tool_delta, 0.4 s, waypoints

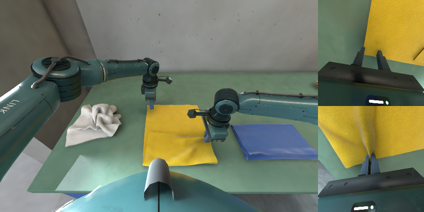R 196 455 265, 1 100 0, 1 0 100, 5. L -37 451 464, 0 100 0, 0 0 -100, 35. Base. Head 0 45. Camera 1286, 0 71 71, 100 0 0

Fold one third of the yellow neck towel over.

R501514485501501500495 L500501500 E500500
